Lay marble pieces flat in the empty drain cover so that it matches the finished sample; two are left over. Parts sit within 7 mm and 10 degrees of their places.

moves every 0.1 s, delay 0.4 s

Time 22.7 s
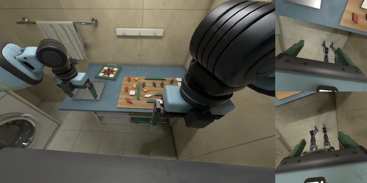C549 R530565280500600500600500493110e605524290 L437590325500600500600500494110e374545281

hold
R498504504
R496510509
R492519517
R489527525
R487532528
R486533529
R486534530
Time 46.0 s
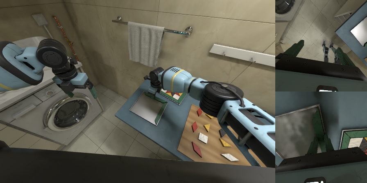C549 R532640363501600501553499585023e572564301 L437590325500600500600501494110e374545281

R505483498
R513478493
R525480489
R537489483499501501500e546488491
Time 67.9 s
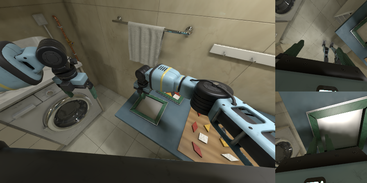C549 R515631356499600501586501449026e569561302 L437590325500600500600500494110e374545281

R548500487500494500500
R548500487499495500500
R548500488499495500500
R548501487499494500500
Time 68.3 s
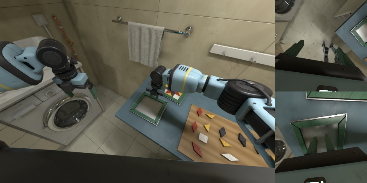C549 R536630350499600501590501457026e591558298 L437590325500600500600500494110e374545281

R547500487500494500500e535494479
R547500488500494499500e532493478
R548500488499494499500e530495477
R548501487499494500500e529496475
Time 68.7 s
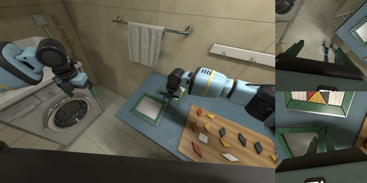C549 R557630344499600501594501465026e609558289 L437590325500600500600500494110e374545281

R548500487500495500500e527496474
R548499488500495500500e524495474
R547501487499494500500
R544502488499494500500
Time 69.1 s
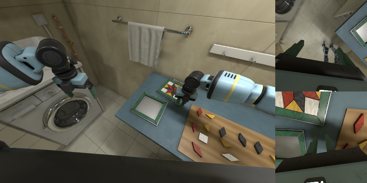C549 R581630338499600501597501475026e623555278 L437589325500600500600500494110e374545281

R539503490500495500500
R528505493
R518506495500498499500
R509505498
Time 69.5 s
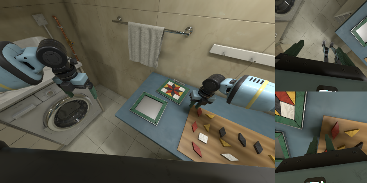C549 R599630333499600500598501483026e633554267 L437590325500600500600500494110e374545281

hold
hold
hold
hold
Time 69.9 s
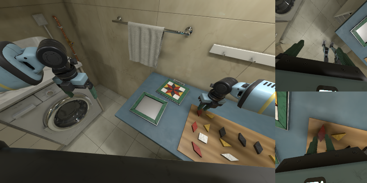C549 R608633331500600501599500486026e636554262 L437590325500600500600500494110e374545281

R499499500500500500514
hold
R500500500
hold
R500504500
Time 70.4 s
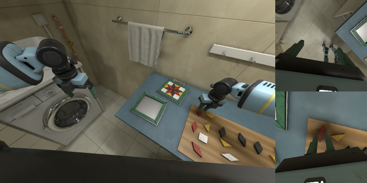C549 R608633331500600501599500486034e636554263 L437590325500600500600501494110e374545281

R500511500500498500500
R499514500
R500513500
R500510499
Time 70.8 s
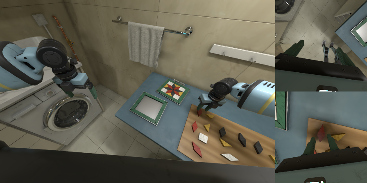C549 R608633331500600501599500486040e636555263 L437590325500600500600501494110e374545281

R500507500
R500503500
R500501500
hold
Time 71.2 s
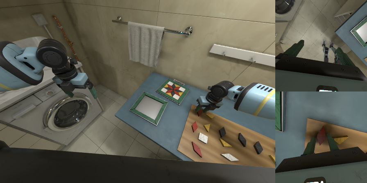C549 R607639331500600501599500488040e635557263 L437590325500600500600501494110e374545281

hold
R500500500500500501485
hold
R500500500500500500500
R500500500
R500499500
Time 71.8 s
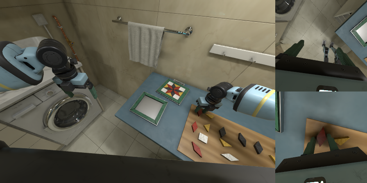C549 R607640331500600501599500488040e635557264 L437590325500600500600501494110e374545281

R500492500500500500494
R499484500e502491500
R491479502500501500500e500490503
R481478504500503500500e497492507
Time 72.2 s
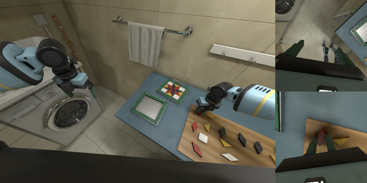C549 R607639331499600501599501488029e635557264 L437590325500600500600501494110e374545281

R469486507500505500500e491496515
R459494510500507500500
R455499511500508500500
R454500511500508500500
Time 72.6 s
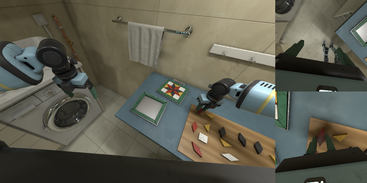C549 R602630332499600501599501485029e635553264 L437590325499600500600501494110e374545281

R455500510500507500500
R454500510500507500500e475502525
R454500511501507500500e473501525
R455500511501508500500e471503523
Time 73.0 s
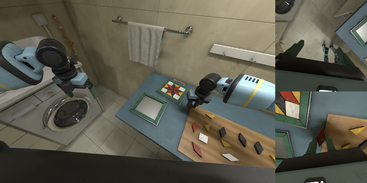C549 R582629337500600500596500473029e627555274 L437589325499600500600501494110e374545281

R455500511500508500500e469504522
R455500510500507500500e467504521
R455501510500507500500e466504519
R455500511501507501500e465504518
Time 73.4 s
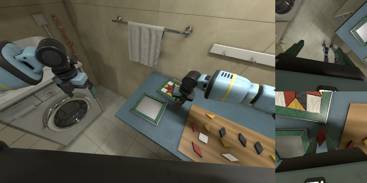C549 R564630341500600501593500464029e615556285 L437589325499600500600501494110e374545281

R458504509501507500500e465506515
R463508508501506500500e467507512
R473508507501504500500
R484508504500503500500
